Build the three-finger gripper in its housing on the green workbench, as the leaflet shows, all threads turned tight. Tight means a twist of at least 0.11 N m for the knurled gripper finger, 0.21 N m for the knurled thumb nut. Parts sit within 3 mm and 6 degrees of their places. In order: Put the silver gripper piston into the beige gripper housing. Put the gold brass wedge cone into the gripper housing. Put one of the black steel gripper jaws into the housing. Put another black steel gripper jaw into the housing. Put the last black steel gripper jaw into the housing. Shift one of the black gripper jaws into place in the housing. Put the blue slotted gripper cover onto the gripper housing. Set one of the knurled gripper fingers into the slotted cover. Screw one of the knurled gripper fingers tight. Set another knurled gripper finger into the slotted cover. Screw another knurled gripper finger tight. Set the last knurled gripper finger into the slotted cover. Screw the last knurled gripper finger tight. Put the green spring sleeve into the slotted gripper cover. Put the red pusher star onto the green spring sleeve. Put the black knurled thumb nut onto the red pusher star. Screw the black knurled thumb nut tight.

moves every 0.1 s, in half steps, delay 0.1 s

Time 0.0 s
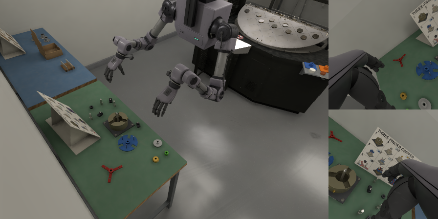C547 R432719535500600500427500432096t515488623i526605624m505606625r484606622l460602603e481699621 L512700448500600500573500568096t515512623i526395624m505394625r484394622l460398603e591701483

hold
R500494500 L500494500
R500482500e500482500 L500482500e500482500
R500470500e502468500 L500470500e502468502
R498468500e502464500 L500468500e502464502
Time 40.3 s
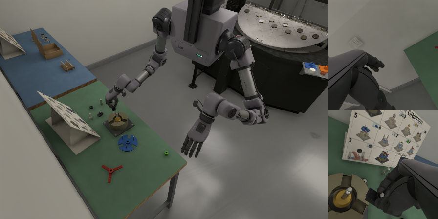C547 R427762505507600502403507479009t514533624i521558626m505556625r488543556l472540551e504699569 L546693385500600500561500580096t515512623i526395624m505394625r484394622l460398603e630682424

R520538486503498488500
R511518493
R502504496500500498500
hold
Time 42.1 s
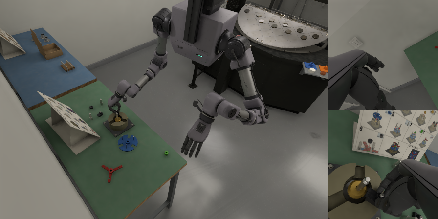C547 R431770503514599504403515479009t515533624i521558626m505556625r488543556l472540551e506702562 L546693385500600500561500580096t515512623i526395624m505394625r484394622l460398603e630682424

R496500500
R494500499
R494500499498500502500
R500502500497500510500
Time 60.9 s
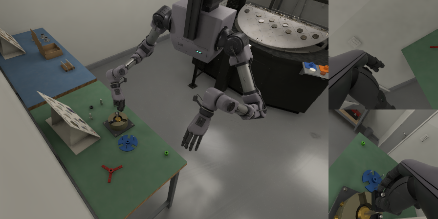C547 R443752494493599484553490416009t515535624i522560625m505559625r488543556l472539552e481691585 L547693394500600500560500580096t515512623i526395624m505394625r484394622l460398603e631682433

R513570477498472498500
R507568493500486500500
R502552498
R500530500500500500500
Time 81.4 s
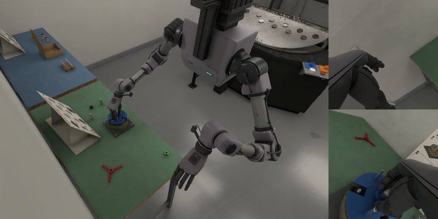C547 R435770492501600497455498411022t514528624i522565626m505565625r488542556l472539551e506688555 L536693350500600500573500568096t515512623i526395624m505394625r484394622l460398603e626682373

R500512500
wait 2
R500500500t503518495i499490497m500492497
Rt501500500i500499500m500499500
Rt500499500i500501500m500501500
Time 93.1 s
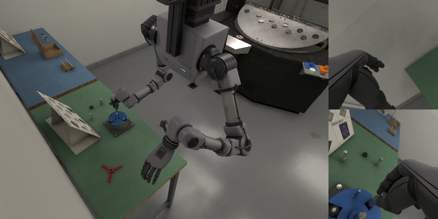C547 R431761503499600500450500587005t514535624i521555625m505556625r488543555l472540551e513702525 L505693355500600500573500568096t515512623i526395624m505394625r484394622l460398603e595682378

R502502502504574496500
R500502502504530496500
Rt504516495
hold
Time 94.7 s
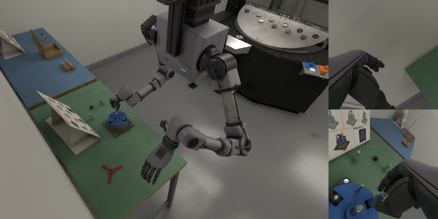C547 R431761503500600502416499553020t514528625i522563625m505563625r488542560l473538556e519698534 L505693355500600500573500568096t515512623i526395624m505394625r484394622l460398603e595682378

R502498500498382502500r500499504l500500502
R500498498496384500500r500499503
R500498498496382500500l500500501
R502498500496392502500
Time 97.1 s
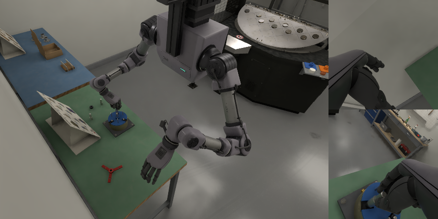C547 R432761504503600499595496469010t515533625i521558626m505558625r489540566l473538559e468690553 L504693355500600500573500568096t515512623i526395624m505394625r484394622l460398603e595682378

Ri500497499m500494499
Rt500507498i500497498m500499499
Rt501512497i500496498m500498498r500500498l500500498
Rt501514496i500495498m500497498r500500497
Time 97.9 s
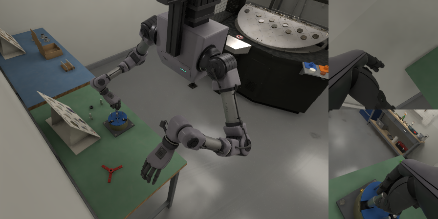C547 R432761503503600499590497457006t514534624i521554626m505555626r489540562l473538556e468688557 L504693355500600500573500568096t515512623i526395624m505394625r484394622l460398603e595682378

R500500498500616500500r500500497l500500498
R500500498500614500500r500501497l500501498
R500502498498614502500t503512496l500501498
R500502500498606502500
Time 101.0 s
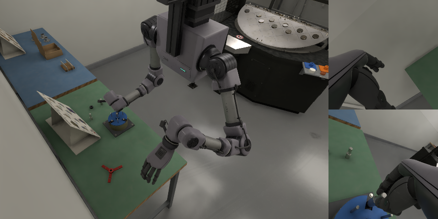C547 R431761504500600503503497600006t515533624i521554626m505555625r488543556l472540551e500704518 L504693355500600500573500568096t515512623i526395624m505394625r484394622l460398603e595682378

R502500498500480500500t500499500
R500502498498442500500i500501500m500501500
R500502500498404500500t500499500
R502502500500388500500t500498500i500501500m500502500
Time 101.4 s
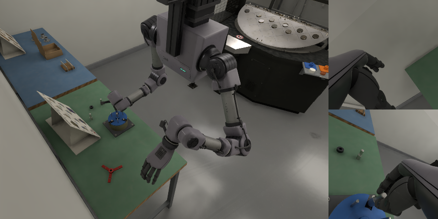C547 R431761503500600502473498596010t515532625i521556626m505557626r488543556l472540551e505704520 L504693355500600500573500568096t515512623i526395624m505394625r484394622l460398603e595682378

R500500498500382502500t500494500i501507500m500506500r500499502l500499501
R500498498498382502500t500496500i501512500m500506500r500499505l500499504
R502498500498382502500t500499500i501508499r500499505l501498505
R502498500498380502500t500502500i500501499r500499506l501498505
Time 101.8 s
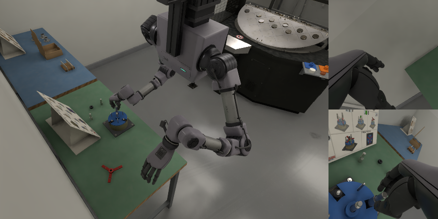C547 R431761503500600501409499541021t515527625i522565626m505562625r488542559l473539553e520698534 L505693355500600500573500568096t515512623i526395624m505394625r484394622l460398603e595682378

R500498498496384502500t500503500r500499505l500499504
R500498498496384502500r500499504l500500503
R502498500496384502500i500499500l500500502
R502498500496392502500
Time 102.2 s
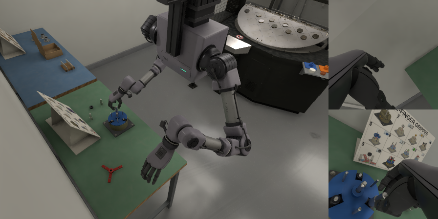C547 R432761503499600500410499457018t515530625i522564625m505563626r489540565l473538558e517688558 L504693355500600500573500568096t515512623i526395624m505394625r484394622l460398603e595682378

R500496500496398500500l500500501
R500498502498404498500
R500498502498404500500
R500498500498398500500
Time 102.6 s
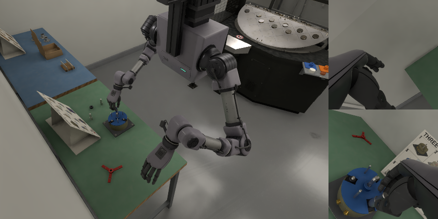C547 R432762503499600498463498407018t515530625i522564625m505563626r489540566l473538560e495678576 L505693355500600500573500568096t515512623i526395624m505394625r484394622l460398603e595682378

R500498500498394498500
R498496500498388496500
R498496500498386496500
R500496500498382498500
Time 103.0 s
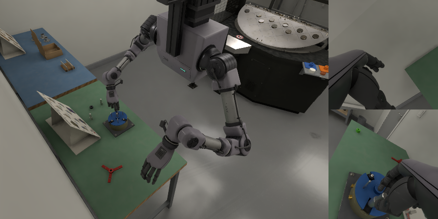C547 R432762503500600498541498409018t515530625i522564625m505563626r489540566l473538560e473674575 L504693355500600500573500568096t515512623i526395624m505394625r484394622l460398603e594682378

R500498502500384498500
R498498502500392498500
R498498498502436496500
R500498500502476498500
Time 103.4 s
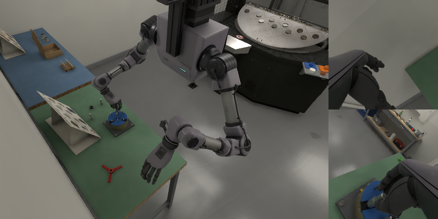C547 R432761503502600497594497465018t515530625i522564625m505563626r489540566l473538560e469688557 L504693355500600500573500568096t515512623i526395624m505394625r484394622l460398603e594682378

hold
Rt501500499
Rt500504500i500498500m500497500
Rt500506500i500495500m500495500
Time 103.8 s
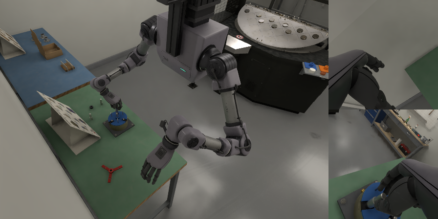C547 R432761504503600498595497469018t515530624i522564625m505563626r489540566l473538560e469690553 L504693355500600500573500568096t515512623i526395624m505394625r484394622l460398603e595682378

R500500500t499500500m500494500
Rt500498500i499495500m500494500
Ri499495500m500494500
Ri499495500m500494500
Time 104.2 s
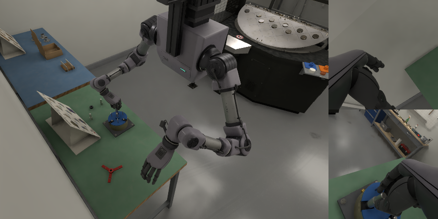C547 R432761504503600499595497469011t515530625i521558626m505556626r489540566l473538560e469690553 L504693355500600500573500568096t515512623i526395624m505394625r484394622l460398603e595682378

Ri499494500
Rt501506498i500499499m500498498
Rt501511497i500498498m500497497r500500498l500500498
Rt501512497i500498498r500500497
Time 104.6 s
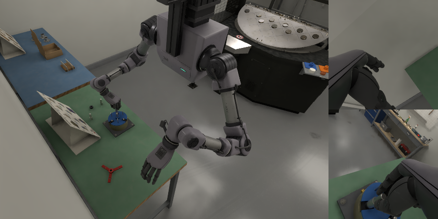C547 R433761504503600499595497469008t515531625i521554626m505553626r489540566l473538560e469691553 L505693355500600500573500568096t515512623i526395624m505394625r484394622l460398603e595682378

R500500500500512500500t500510498i500496499m500496498l500500497
R500500498500554500500t500508498r500500497
R500500500502596500500m500495498r500500497l500500498
R502500500500616500500t502509498i500496498l500500498
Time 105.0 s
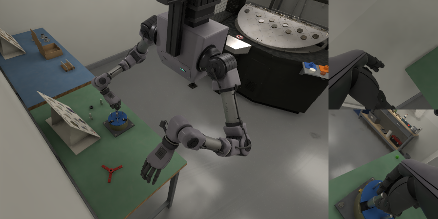C547 R432761503502600499583497445007t514532624i521554625m505554625r489540562l473538556e468688558 L504693355500600500573500568096t515512623i526395624m505394625r484394622l460398603e595682378

R502500498498620500500t502510497i500495498m500494497r500501497l500500498
R500500498498618500500t503511497l500500498
R500500498498612500500t503512497r500501497l500501498
R502500498498606502500m500494497r500501498l500501498
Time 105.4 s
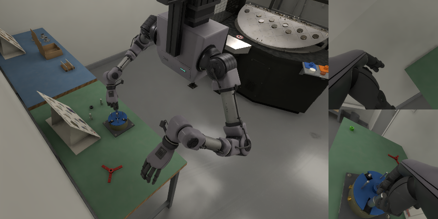C547 R432761503501600499511498401006t514533624i521554625m505553625r488541558l473538554e474674576 L504693355500600500573500568096t515512623i526395624m505394625r484394622l460398603e595682378

R502500498498598502500r500501498l500501498
R500500498500598502500t502511497i500494498r500501499
R500500498500594502500
R500500496502598502500l500501499
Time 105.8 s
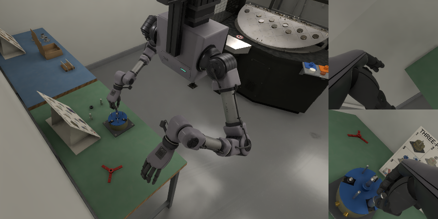C547 R432761503500600498442498419006t515533624i521554625m505553625r488542556l473539552e496678575 L504693355500600500573500568096t515512623i526395624m505394625r484394622l460398603e595682378

R500500498502606502500
R498502498502614502500
R498502498502620502500
R498500498502620502500
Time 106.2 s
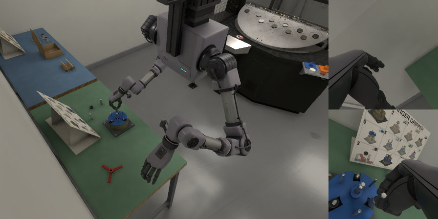C547 R432761503499600499401499485006t515533624i521554625m505553625r488543556l472540551e517689557 L504693355500600500573500568096t515512623i526395624m505394625r484394622l460398603e595682378

R500500500502622500500
R500500500504620500500
R500500500504622498500
R500500500502620498500
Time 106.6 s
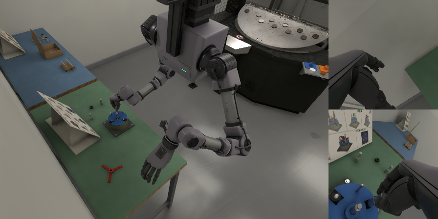C547 R431761503499600500426499568006t515533624i521554625m505553625r488543556l472540551e520698533 L505693355500600500573500568096t515512623i526395624m505394625r484394622l460398603e595682378

R500500502502618498500
R500500500504612498500
R500500498504570496500
R500498500502526496500
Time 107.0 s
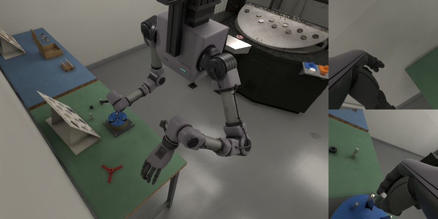C547 R431761504499600502499498600006t515533624i521554625m505553625r488543556l472540551e503704519 L504693355500600500573500568096t515512623i526395624m505394625r484394622l460398603e595682378

R502500500t501510497i500495498m500495498l500501500
Rt501508498i500496498m500496498
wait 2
Rt501504499i500498499m500498499
R500500500500498500500t500501500i500500501m500499500
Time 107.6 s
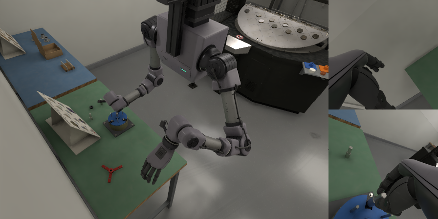C547 R431761504501600502504498600007t515533624i521555625m505554625r488543556l472541551e499704518 L504693355500600500573500568096t515512623i526395624m505394625r484394622l460398603e595682378

R500500500500492500500t500499500i500501500m500501500
R500500500500480500500
R500500498500442502500t500499500m500501500
R500500498498404502500t500499500i500501500m500501500
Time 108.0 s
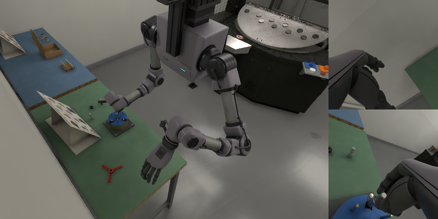C547 R431761504501600502496498600009t515531625i521556625m505555626r488543556l472541551e501704519 L504693355500600500573500568096t515512623i526395624m505394625r484394622l460398603e595682378

R502502500500386500500t500495500i500505500m500506500
R500500500500384502500t500496500i501508500m500509500r500498505l500498504
R500498498498382502500t500499500m500507500r500499505l501497505
R502498498498384502500t500502500i500503500m500503500r500499505l501498506
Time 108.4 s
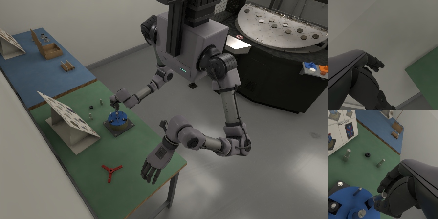C547 R431762503500600502427498568018t515527625i522561625m505561626r488542557l472540552e517700529 L504693355500600500573500568096t515512623i526395624m505394625r484394622l460398603e595682378

R502498498498380502500t500503500r500499505l500499505
R502500500496382502500i500499500r500499505
R502498500496382502500
R502498500496386500500l500500501
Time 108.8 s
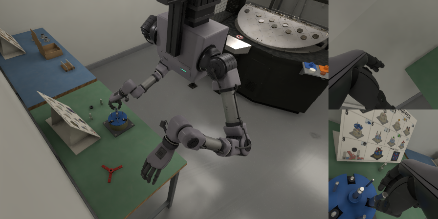C547 R432762503499600501401499488019t515530625i522564625m505564626r489540564l473538559e520691552 L505693355500600500573500568096t515512623i526395624m505394625r484394622l460398603e595682378

R502498500496390500500
R500496502496396500500
R500498502498402500500
R500498500498404500500
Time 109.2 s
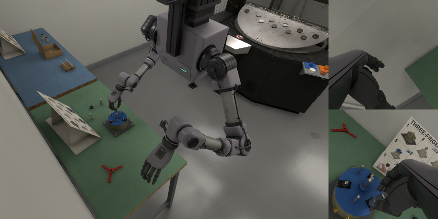C547 R432762503499600499440498420018t515530625i522563625m505564626r489540566l473538560e502681573 L504693355500600500573500568096t515512623i526395624m505394625r484394622l460398603e595682378

R500498500498400498500
R500498502498394496500
R500498500498388496500
R502496500498384498500
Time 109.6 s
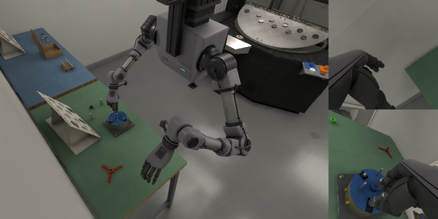C547 R432762503500600498510498401018t515530625i522563625m505564626r489540566l473538560e477674577 L504693355500600500573500568096t515512623i526395624m505394625r484394622l460398603e594682378

R500496500498384498500
R500498502500382498500
R498498500500394496500
R500498500502436496500
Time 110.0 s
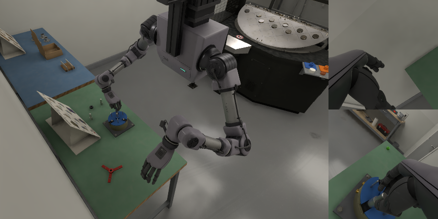C547 R432762504501600498582498443018t515530625i522563625m505564626r489540566l473538560e469685562 L504693355500600500573500568096t515512623i526395624m505394625r484394622l460398603e594682378

R500498498502478498500
hold
R500500500t501501499
Rt501504499i500498500m500497499
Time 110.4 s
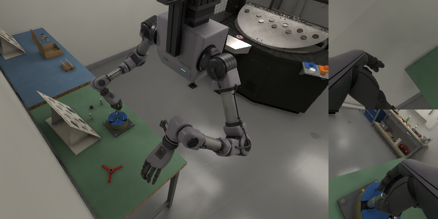C547 R433761503503600498595497468019t515530625i522563625m505564626r489540566l473538560e469691553 L504693355500600500573500568096t515512623i526395624m505394625r484394622l460398603e595682378

Rt500501500i500495500m500494500
Rt500499500
Rt500499500i500495500m500495500
Ri500495500m500494500
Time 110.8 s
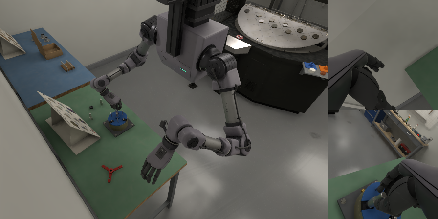C547 R432761503503600499595497468013t515531624i522559625m505559626r489540566l473538560e469691553 L504693355500600500573500568096t515512623i526395624m505394625r484394622l460398603e595682378

Ri500495500m500494500
Ri499495500m500495500
Rt500503499i500499499m500499499
Rt501508498i500498499m500498498r500500499l500500499
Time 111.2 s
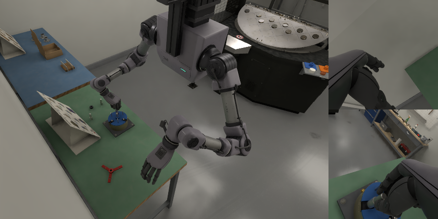C547 R433761503503600499595497468009t515529624i521554626m505553626r489540566l473538560e469691553 L504693355500600500573500568096t515512623i526395624m505394625r484394622l460398603e595682378

Rt501510498m500497498r500500497l500500497
R500500500500510500500i500497499m500496498
R500500500500554500500i500496498r500500497l500500497
R500500500502596500500m500495498r500500497l500500498
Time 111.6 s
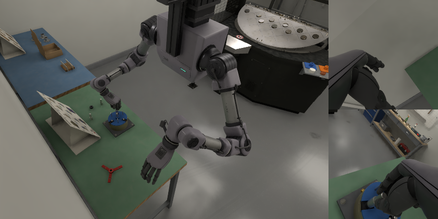C547 R432761503503600499594497466007t515532624i521555625m505554625r489540563l473538557e469690553 L504693355500600500573500568096t515512623i526395624m505394625r484394622l460398603e595682378

R502500502500616500500t501508498i500496499l500500498
R502500498498618500500t501509498i500495499r500500497l500500498
R500500498498616500500t502511497m500494497l500501498
R500502498498612500500i500495498r500501497l500501498
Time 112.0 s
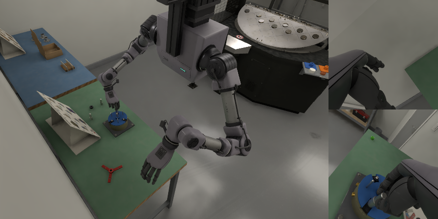C547 R432761503502600499542498409007t514532624i521554625m505554626r489540560l473538554e471676573 L504693355500600500573500568096t515512623i526395624m505394625r484394622l460398603e595682378

R502500498498608502500l500501498
R502500498500598502500r500501498
R500500498500596502500r500501499l500501499
R500500498500598502500
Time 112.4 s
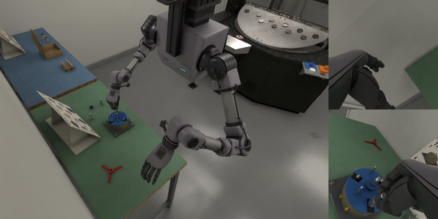C547 R432762503501600498466498406006t514532624i521554625m505553625r488541557l473539552e490676577 L504693355500600500573500568096t515512623i526395624m505394625r484394622l460398603e595682378

R500500498500598502500
R498500498502604502500
R498502500504616502500
R498500498502618502500
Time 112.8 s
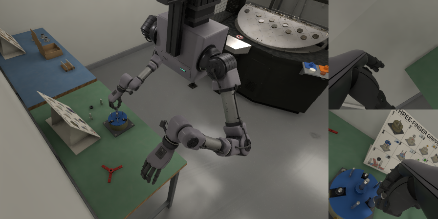C547 R432762503500600498411499454006t515532624i521554625m505553625r488542556l472540551e513686563 L504693355500600500573500568096t515512623i526395624m505394625r484394622l460398603e595682378

R498500500502620502500
R498502500504620500500
R500500500504620500500
R500500500502622500500
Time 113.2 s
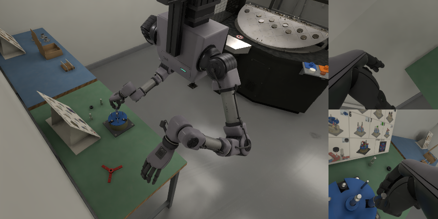C547 R431762503499600500408499539006t514532624i521554625m505553625r488542556l472540551e521696539 L505693355500600500573500568096t515512623i526395624m505394625r484394622l460398603e595682378

R500500500502622498500
R500500500502620498500
R502500500504610498500
R502500500504570496500
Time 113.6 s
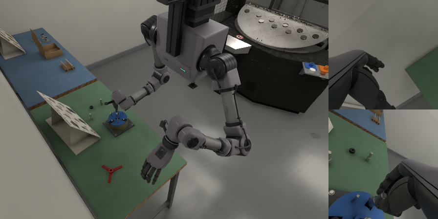C547 R431762504499600501473499596006t515532624i521554625m505553625r488542556l472540551e507703521 L504693355500600500573500568096t515512623i526395624m505394625r484394622l460398603e595682378

hold
Rt503509497r500501499l500501499
Rt502507498i500496499m500496498
Rt501506499i500497499m500497499
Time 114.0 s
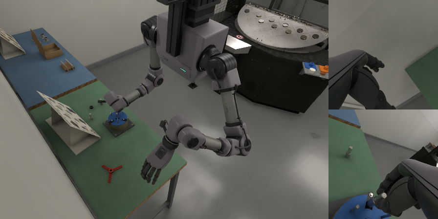C547 R432762504501600503504497600006t515532624i521554625m505553625r488542556l472540551e500704518 L504693355500600500573500568096t515512623i526395624m505394625r484394622l460398603e595682378

Rt500502500i500499500m500499500r500499501l500499501
R500500500500498500500t499500500i500500499m500501500
R500500500500492500500i500501500
R500500498500480500500t500499500
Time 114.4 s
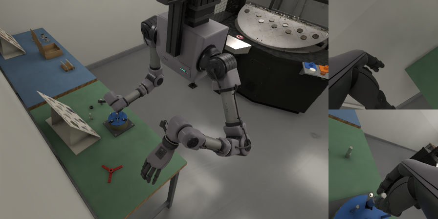C547 R431762504501600503503497600008t515531625i521555625m505554626r488542556l472540551e500704518 L504693355500600500573500568096t515512623i526395624m505394625r484394622l460398603e595682378

R502500498498444500500i500501500m500501500
R502502500498408502500t500497500i500503500m500503500
R504502500500390502500t500494500i501510500m500510500r500499503l500499502
R502500500500388502500t500492499i501514499m500513499r500499505l500499504
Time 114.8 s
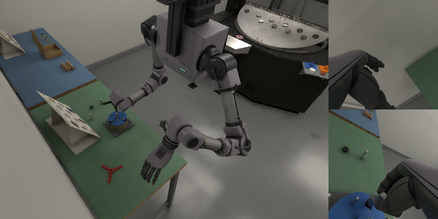C547 R432762503500600502464498593012t515530624i521557625m505556626r488542557l472539552e509703522 L504693355500600500573500568096t515512623i526395624m505394625r484394622l460398603e595682378

R500506500498388502500t500495500i501509500m500509500r500499505l500498505
R500516500498388502500t500499500i500503500m500504500r500499505l500499505
R500520500498388502500t500502500r500499504
R500518500496388502500r500500503l500500502
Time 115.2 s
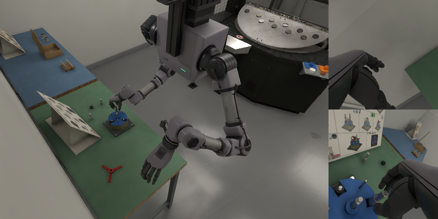C547 R432764503499600502406499535030t515523624i522569625m505568625r489540563l473537557e521696539 L505693355500600500573500568096t515512623i526395624m505394625r484394622l460398603e595682378

R500516500496392502500r500500502
R500516500496398502500l500500501
R500510500498432502500
R500504500498472500500
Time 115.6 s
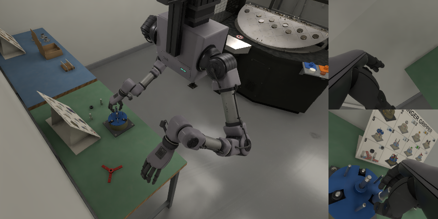C547 R432768503498600499410498457028t515525624i522568625m505568625r489540566l473537559e515689558 L505693355500600500573500568096t515512623i526395624m505394625r484394622l460398603e595682378

hold
hold
hold
hold
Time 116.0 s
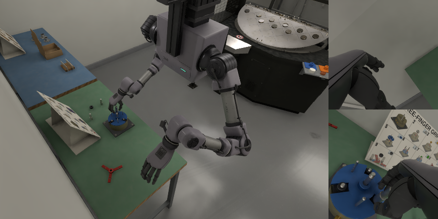C547 R432768503498600498416498446028t515525624i522568625m505568625r489540566l473538560e512688561 L504693355500600500573500568096t515512623i526395624m505394625r484394622l460398603e595682378

Rt500501500i500498500m500497500
Rt500504500i500495500m500495500
Rm500495500
Rt500504500i500495500m500495500
Rt500503500i500495500m500495500
